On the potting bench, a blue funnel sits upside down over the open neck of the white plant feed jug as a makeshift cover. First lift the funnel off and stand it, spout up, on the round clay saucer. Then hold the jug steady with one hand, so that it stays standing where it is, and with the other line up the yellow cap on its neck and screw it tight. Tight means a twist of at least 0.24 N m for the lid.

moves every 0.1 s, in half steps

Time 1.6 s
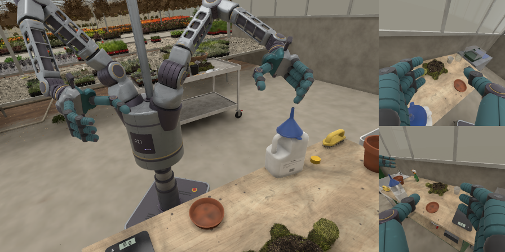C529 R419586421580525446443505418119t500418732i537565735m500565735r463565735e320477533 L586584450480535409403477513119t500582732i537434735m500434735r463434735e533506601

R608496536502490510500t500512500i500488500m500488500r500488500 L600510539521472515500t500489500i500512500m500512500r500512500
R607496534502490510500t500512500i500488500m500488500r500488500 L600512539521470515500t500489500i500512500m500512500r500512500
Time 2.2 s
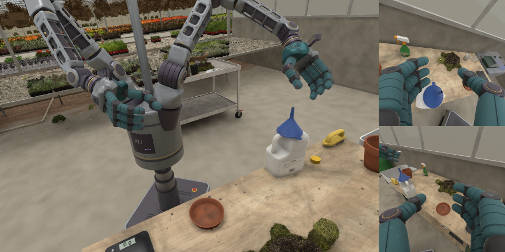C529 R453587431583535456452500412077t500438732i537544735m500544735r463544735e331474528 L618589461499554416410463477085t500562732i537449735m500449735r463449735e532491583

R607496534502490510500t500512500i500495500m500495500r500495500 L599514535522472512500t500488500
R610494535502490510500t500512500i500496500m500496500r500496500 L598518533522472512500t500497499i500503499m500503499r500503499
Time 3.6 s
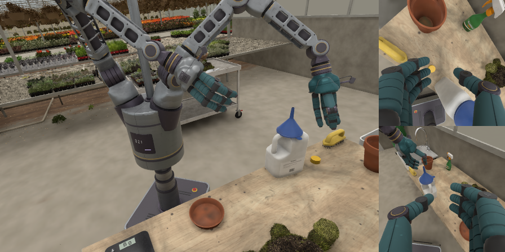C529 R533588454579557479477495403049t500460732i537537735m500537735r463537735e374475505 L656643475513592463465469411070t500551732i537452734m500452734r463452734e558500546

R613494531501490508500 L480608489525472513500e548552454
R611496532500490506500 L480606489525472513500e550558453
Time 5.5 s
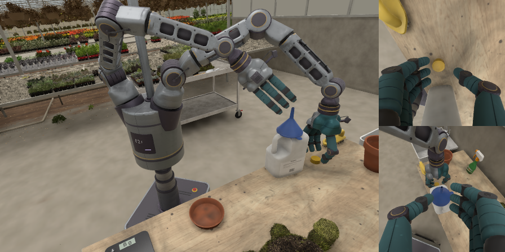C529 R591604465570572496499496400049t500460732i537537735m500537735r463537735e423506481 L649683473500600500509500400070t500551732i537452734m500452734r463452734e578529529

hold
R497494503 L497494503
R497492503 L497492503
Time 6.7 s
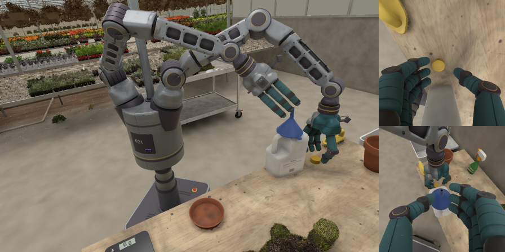C529 R596609465569572497499496400041t500464731i537534734m500534734r463534734e429511481 L649682473500600500509500400070t500551732i537452734m500452734r463452734e578529529

R523526503t500504500e538528504
R520520502t500506500i500494500m500494500r500494500e534526503
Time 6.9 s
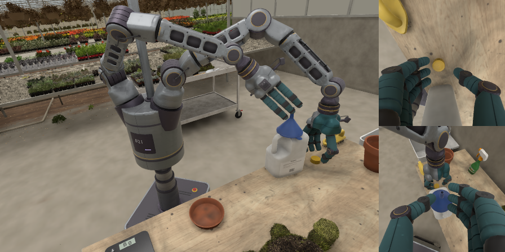C529 R599612465569572497499496400034t500468732i537530734m500530734r463530734e432513481 L649682473500600500509500400070t500551732i537452734m500452734r463452734e578529529

R513514505t500510500i500490500m500490500r500490500e528522504
R506504504t500511500i500488500m500488500r500488500e520514502
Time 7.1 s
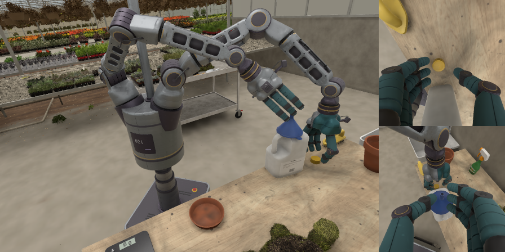C529 R601615465569572497499496400026t500471732i537526735m500526735r463526735e434515481 L649682473500600500509500400070t500551732i537452734m500452734r463452734e578529529

R502500504t500503500i500499500m500499500r500499500e516510502
Rt500503499i500498499m500498499r500498499e513512501
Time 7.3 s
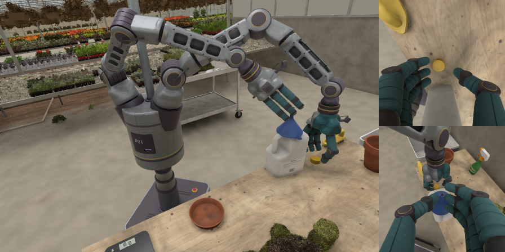C529 R601615465569572496499496400015t500477732i537520735m500520735r463520735e435515482 L649682473500600500509500400070t500551732i537452734m500452734r463452734e578529529

R502500504t500501500i500498500m500498500r500498500
Rt500504500i500496500m500496500r500496500
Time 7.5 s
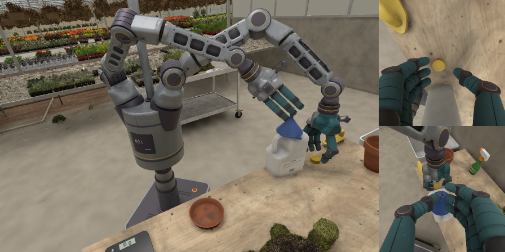C529 R601615465570572496499496400016t500477731i537522734m500522734r463521734e435515482 L649682473500600500509500400070t500551732i537452734m500452734r463452734e578529529

Rt500503501i500496501m500496501r500496501
Rt500499500i500501500m500499500r500501500
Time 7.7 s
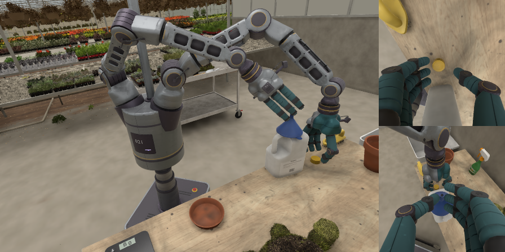C529 R602615465570572496499496400013t500478732i537518735m500519735r463518735e435515482 L649682473500600500509500400070t500551732i537452734m500452734r463452734e578529529

R497498503t500502498i500499499m500498498r500499499
Rt500507496i500497498m500496497r500497498
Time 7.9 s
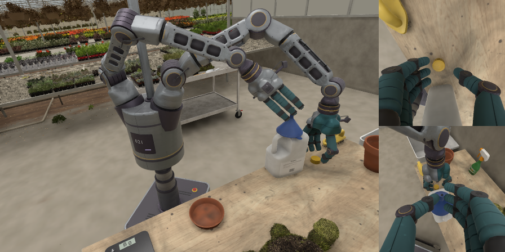C529 R602615465570572496499496400013t500478732i537518734m500519735r463518734e435515482 L649682473500600500509500400070t500551732i537452734m500452734r463452734e578529529

R499498503t500509496i500496498m500495498r500496498
hold
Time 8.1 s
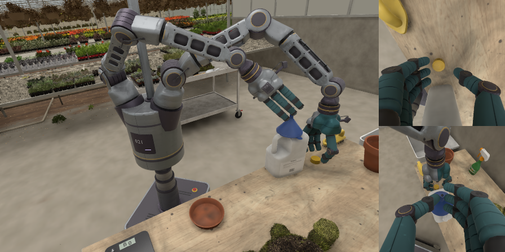C529 R602616465570572496499496400011t500480730i537516733m500520734r463516733e435515482 L649682473500600500509500400070t500551732i537452734m500452734r463452734e578529529

R499488503t500506498
R497472503m500493498
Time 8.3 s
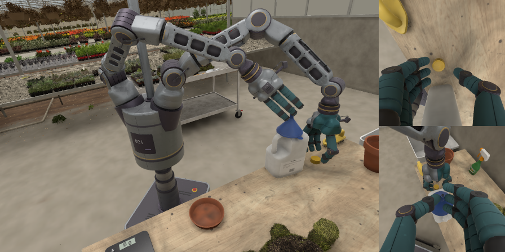C529 R602616465570572496499496400011t500481730i537515733m500520734r463515733e435515482 L649682473500600500509500400070t500551732i537452734m500452734r463452734e578529529

R497450503
R497430503i500499500m500492497r500499500
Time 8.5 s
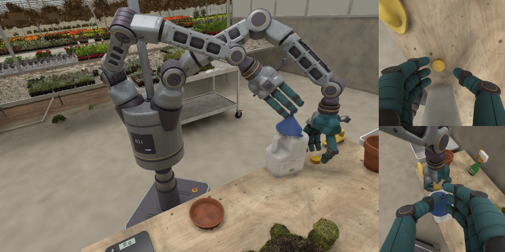C529 R602613465570572496498496400010t500482730i537515733m500521735r463515733e434514482 L649682473500600500509500400070t500551732i537452734m500452734r463452734e578529529

R491422499t500504499
R482422492498502501500e487480505
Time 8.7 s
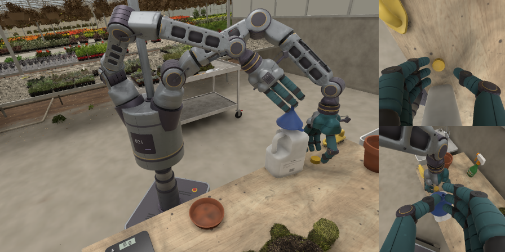C529 R602606465570572496498496400010t500482730i537515732m500520735r463515732e432512482 L649682473500600500509500400070t500551732i537452734m500452734r463452734e578529529

R459436480498504501500e474472504
R435456468498506501500m500491497e454466499
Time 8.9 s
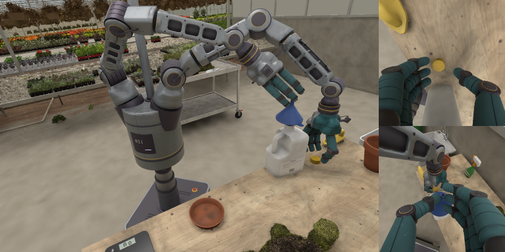C529 R598597463570572494497495400010t500482730i537514732m500520735r463514732e429507484 L649682473500600500509500400070t500551732i537452734m500452734r463452734e578529529

R412480454498508501500t500505498i500499500r500499500e439468493
R402492447497508499500e433468491 L496496502
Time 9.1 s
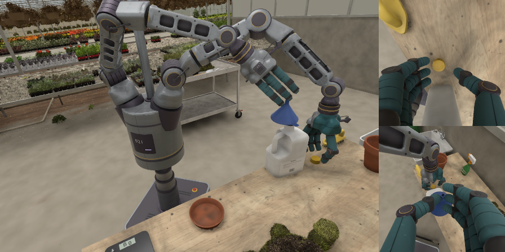C529 R590595459569571491494494400010t500482730i537514732m500520735r463514732e421502484 L649682473500600500509500400070t500551732i537452734m500452734r463452734e578529529

R400498446497508499500 L496496502
R400504446496508502500
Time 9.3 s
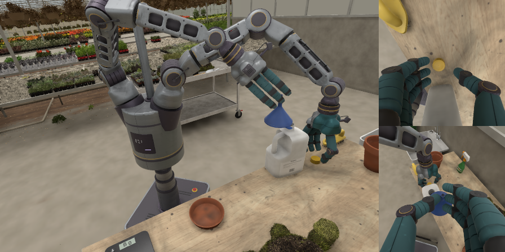C529 R582594455570571489491493401010t500482730i537513732m500520735r463513732e413498484 L649682473500600500509500400070t500551732i537452734m500452734r463452734e578529529

R402512447497510503500
R403522449497510503500
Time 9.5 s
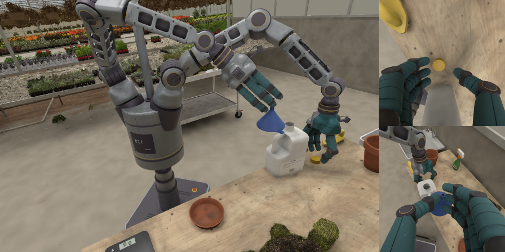C529 R570595447570570485487491401010t500482730i537513732m500520735r463513732e406494484 L649682473500600500509500400070t500551732i537452734m500452734r463452734e578529529

R407532452497510503500e461482505
R408542451497510503500e470482510 L499496503
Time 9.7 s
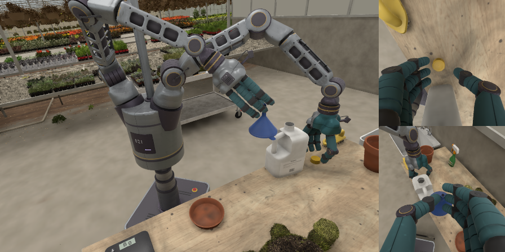C529 R560599442569570481484490402010t500482730i537513732m500520735r463513732e400492485 L649682473500600500509500400070t500551732i537452734m500452734r463452734e578529529

R413548456497510503500m500491497
R415558457496510502500
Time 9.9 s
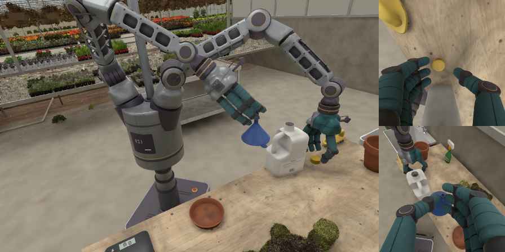C529 R551604437568570478481489403010t500482730i537513732m500520735r463513732e397489487 L649682473500600500509500400070t500551732i537452734m500452734r463452734e578529529

R420564459496510502500t500505499
R422566459496510502500
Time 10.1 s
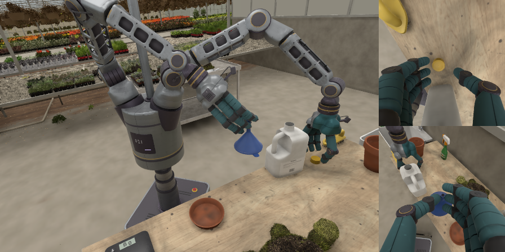C529 R543610433568569475477488403010t500482730i537513732m500520735r463513732e396488489 L649682473500600500509500400070t500551732i537452734m500452734r463452734e578529529

R423566460497512503500
R421566461497512503500m500490497
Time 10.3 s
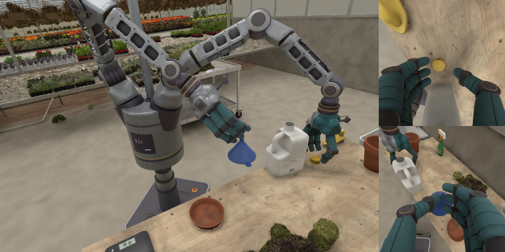C529 R535618428567569473474487404010t500482731i537513732m500520735r463513732e399486491 L649682473500600500509500400070t500551732i537452734m500452734r463452734e578529529

R424564462495512504500t500506498i500499500r500499500e555494529
R423566460495512504500e556502520
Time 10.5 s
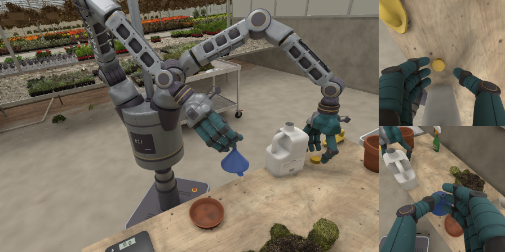C529 R527625424566569470471486405010t500482731i537513732m500520735r463513732e402485494 L649682473500600500509500400070t500551732i537452734m500452734r463452734e578529529

R422566459494512502500e558510515
R422568459494512502500m500489496
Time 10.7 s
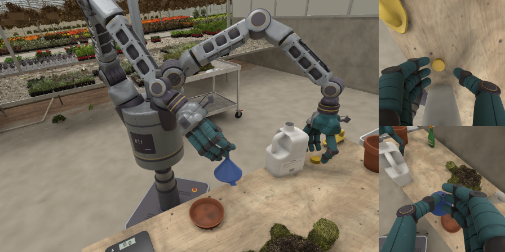C529 R520631419565568466468485407010t500482731i537512732m500520735r463512732e406486494 L649682473500600500509500400070t500551732i537452734m500452734r463452734e578529529

R426568461494512502500
R432568465494512502500
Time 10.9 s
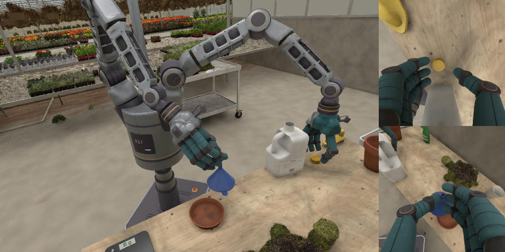C529 R512639415564567463465483408010t500482731i537512732m500520735r463512732e410488494 L649682473500600500509500400070t500551732i537452734m500452734r463452734e578529529

R440568471497512503500
R448568474497510503500e550540479
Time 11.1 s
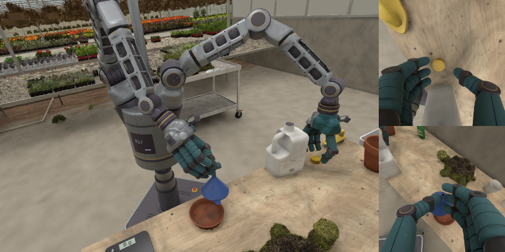C529 R505646412563567460461482409010t500482731i537512732m500520735r463512732e414491492 L649682473500600500509500400070t500551732i537452734m500452734r463452734e578529529

R459560480496508502500e545540479
R469550487496508502500e543534484
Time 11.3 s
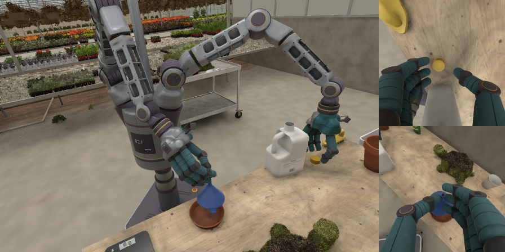C529 R501653409562567459460482410010t500482731i537512732m500520735r463512732e417495489 L649682473500600500509500400070t500551732i537452734m500452734r463452734e578529529

R480534493
R488520498
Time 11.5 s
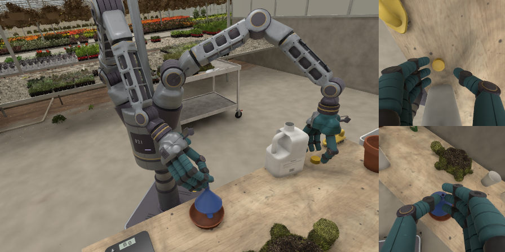C529 R499657408561567457458481411010t500482731i537512732m500520735r463512732e420498487 L649682473500600500509500400070t500551732i537452734m500452734r463452734e578529529

R491512499499502503500
hold
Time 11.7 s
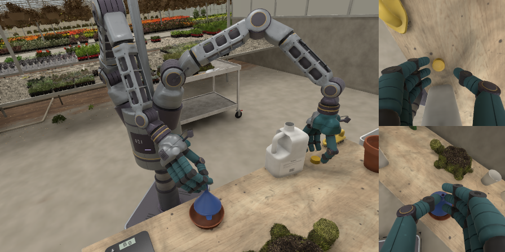C529 R498659407560567456457481412010t500482731i537512732m500520735r463512732e421499487 L649682473500600500509500400070t500551732i537452734m500452734r463452734e578529529

hold
hold
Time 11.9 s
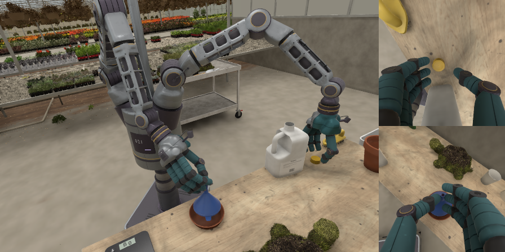C529 R497659407560567456457480412010t500482731i537512732m500520735r463512732e421499487 L649682473500600500509500400070t500551732i537452734m500452734r463452734e578529529

hold
hold
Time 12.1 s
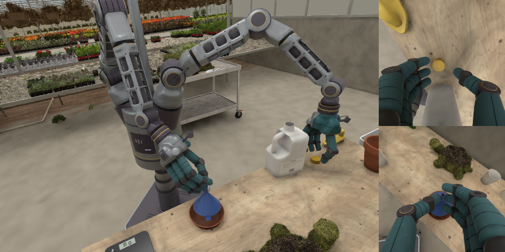C529 R498659407560567456457480412010t500482731i537512732m500520735r463512732e421499487 L649682473500600500509500400070t500551732i537452734m500452734r463452734e578529529

R499510503496500502500
R500524504493500503500
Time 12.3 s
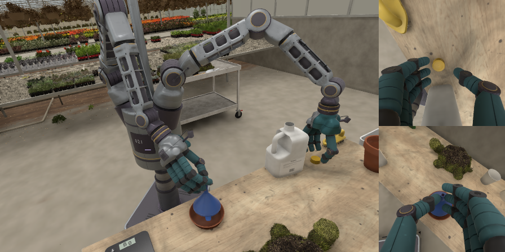C529 R497660407559567456457479412010t500482731i537512732m500520735r463512732e423499487 L649682473500600500509500400070t500551732i537452734m500452734r463452734e578529529

R500532504493500503500
R500530504
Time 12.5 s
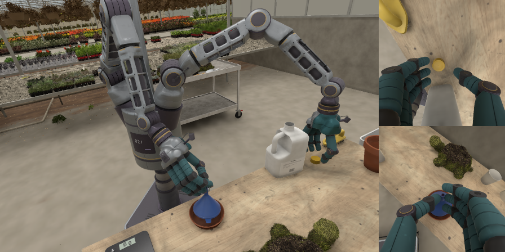C529 R498663407559567454458477412010t500482731i537512732m500520735r463512732e427502488 L649682473500600500509500400070t500551732i537452734m500452734r463452734e578529529

R497522503
R497516503t500504499m500491497
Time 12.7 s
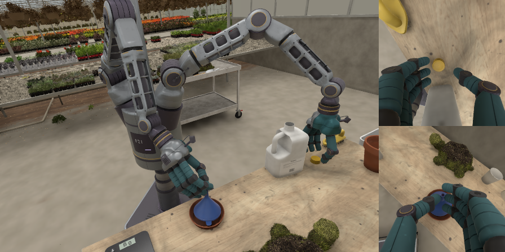C529 R498666407559567454458476412010t500482731i537512732m500520735r463512732e430504487 L649682473500600500509500400070t500551732i537452734m500452734r463452734e578529529

R497508503t500501500m500497499
R499504503t500499500i500501500m500501500r500501500
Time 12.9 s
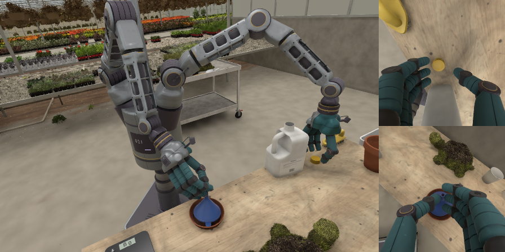C529 R498668407559566454458476413010t500481731i537512732m500520735r463512732e430505486 L649682473500600500509500400070t500551732i537452734m500452734r463452734e578529529

Ri500502500r500502500
Rt500498500i500503500m500502500r500503500
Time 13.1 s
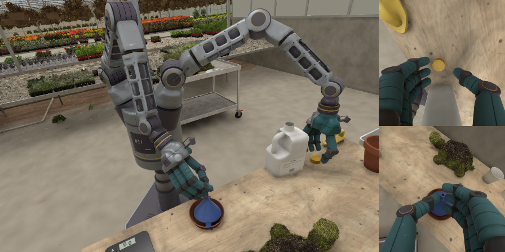C529 R498668407559566454458476413013t500481731i537513732m500521735r463513732e431506486 L649682473500600500509500400070t500551732i537452734m500452734r463452734e578529529

Rt500497500i500503500m500502500r500503500
Rt500493500i500507501m500506500r500507501
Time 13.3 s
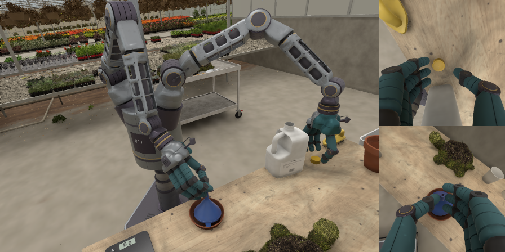C529 R498668407558567454458476413015t500479731i537515732m500522735r463515732e431506486 L649682473500600500509500400070t500551732i537452734m500452734r463452734e578529529

Rt500489500i500513501m500508499r500513501
Ri500512501r500512501
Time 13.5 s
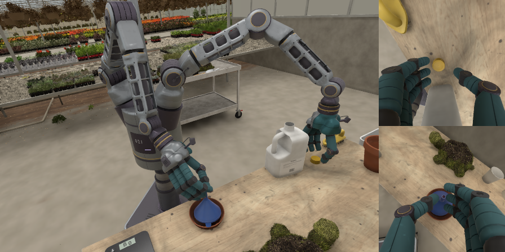C529 R498668407558567454458476413024t500475731i537520733m500526735r463520733e431506486 L649682473500600500509500400070t500551732i537452734m500452734r463452734e578529529

Ri500509501r500509501
Rt500497501m500501500
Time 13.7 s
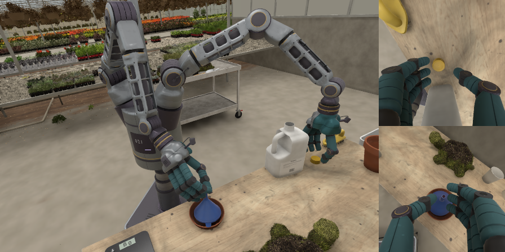C529 R498668407558567454458476413031t500470731i537526733m500529735r463526733e431506486 L649682473500600500509500400070t500551732i537452734m500452734r463452734e578529529

Ri500502501r500502501
hold
R497490503t500494500i500507501m500505500r500507501 L499498509t500495500i500504500m500504500r500504500
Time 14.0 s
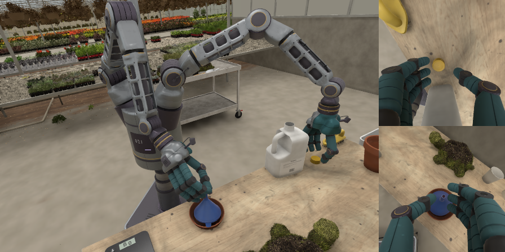C529 R498668407558567454458476413034t500468732i537529734m500530735r463529734e431506486 L649682473500600500509500400070t500551732i537452734m500452734r463452734e578529529

R496482506t500488500i500512500m500511500r500512500 L499502520t500496499i500502500m500502500r500502500e508518514
R492466508t500483500i500516500m500516500r500516500 L499512524t500498500e513528525
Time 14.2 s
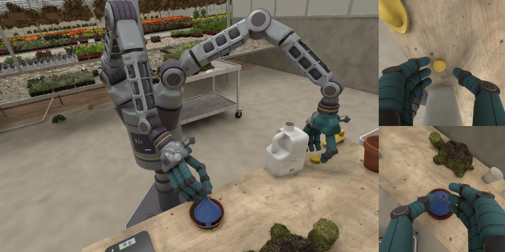C529 R497667407558566453458476413042t500464732i537535735m500534735r463535735e430505487 L649683474500600500509500400066t500548732i537454734m500454734r463454734e578529530

R489452511t500481500i500518500m500518500r500518500 L498524516t500498500i500501500m500501500r500501500e518542527
R489438511t500481500i500518500m500518500r500518500 L498532505t500492498i500504499m500504499r500504499e520552522
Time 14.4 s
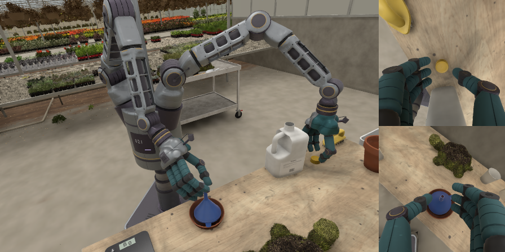C529 R496662408558566453457476413064t500453732i537545735m500545735r463545735e428501489 L649685476500600500509500400065t500547731i537454734m500454734r463454734e579532533

R488436512t500481500i500518500m500518500r500518500 L499536503t500499500i500501500m500501500r500501500e519550514
R491436515t500481500i500519500m500519500r500519500 L498530501t500495499i500503500m500503500r500503500e513538505
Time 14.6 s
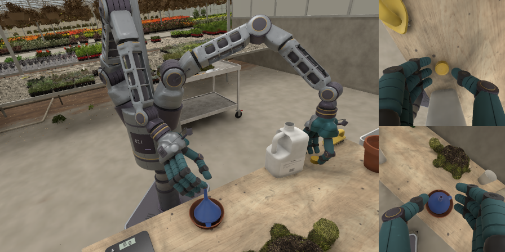C529 R495656409558567453457476413085t500442732i537556735m500556735r463556735e425496492 L649689476499600501509501400059t500543731i537456734m500457734r463457734e581537535

R499436518502496499500t500481500i500519500m500519500r500519500 L498518501t500501502i500501501m500501501r500501501
R516452528504492498500t500481500i500519500m500519500r500519500 L498506501t500495501i500506500m500506500r500506500
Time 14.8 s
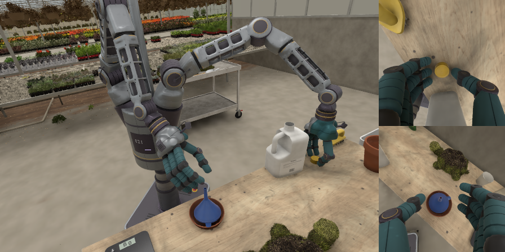C529 R495650411559567454458476412108t500431732i537568735m500568735r463568735e421491495 L649692476499600500509500400058t500543731i537457734m500457734r463457734e582539535

R541472535504486498500t500482500i500517500m500517500r500517500e475492493 L499500503t500490501i500511500m500511500r500511500
R561494544506482498500e487508479 L499502503t500488500i500511500m500512500r500512500
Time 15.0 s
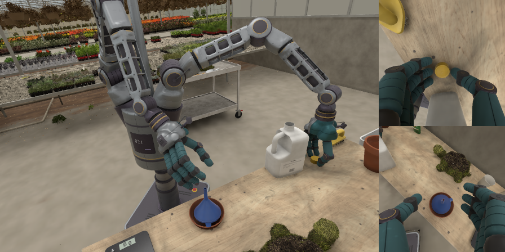C529 R497647413560567456460477411125t500423733i537576735m500576735r463576735e418489496 L649692476500600500509500400054t500542732i537460734m500460734r463460734e582539535

R571506546507480497500t500492499e495520472 L499504503t500488500i500511500m500511500r500511500
R570512549507480495500e498526468 Lt500501500i500511500m500499500r500511500
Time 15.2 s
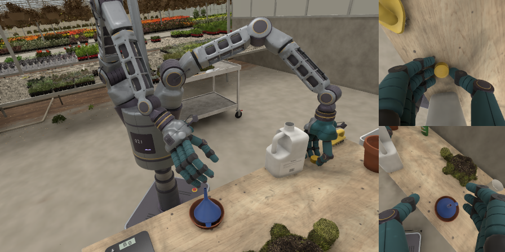C529 R504647417563567461466479408140t500415733i537584735m500583735r463584735e417491494 L649692476500600501509501400043t500536732i537467734m500465735r463468734e582539535

R569510547507480495500e496528465 Li500511500r500512500
R569510547507480495500t500499500e496530463 Li500511500r500511500
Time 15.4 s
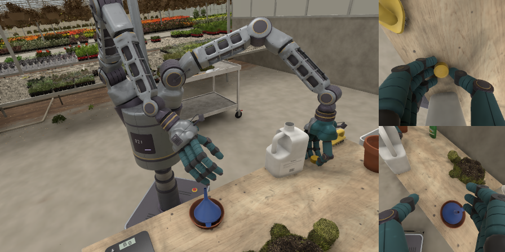C529 R512649422566567467472481406143t500413732i537584735m500584735r463584735e417493492 L649692476500600501509501400043t500535732i537473734m500464735r463474734e582539535

R571508546507480495500e496534458 Lt500492498i500499499m500504499r500499499
R569512547507480495500e495538457 Lt500485496i500498499m500507499r500497499
